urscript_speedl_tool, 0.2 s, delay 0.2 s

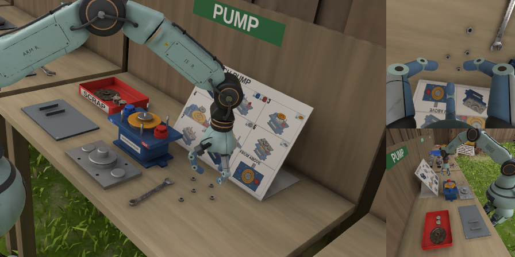R 137 678 1001, 0 100 0, -38 0 93, 53, tips 0 -35 136, 30 17 136, -29 17 136. Base. Camera 758, 6 48 88, 99 -12 0

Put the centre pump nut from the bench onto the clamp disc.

speedl(in_tool([-0.002, -0.004, 0.018, 0.00, 0.00, 0.00]), a=5)
rq_move(160)
set_thumb([0.000, 0.000, 0.000])
set_index([0.000, 0.000, 0.000])
set_middle([0.000, 0.000, 0.000])
set_base([0.000, 0.000, 0.00])
